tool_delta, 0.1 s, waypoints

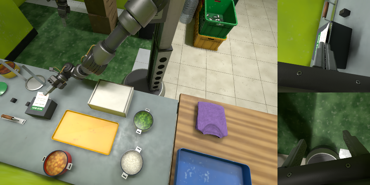R -534 664 943, -24 97 -3, -14 0 99, 80. L -556 760 379, -66 24 -71, 5 96 27, 0. Base. Camera 850, 2 89 46, 100 -3 0

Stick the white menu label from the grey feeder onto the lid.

R499501499500501500500 L505447491499501501499 B500500500
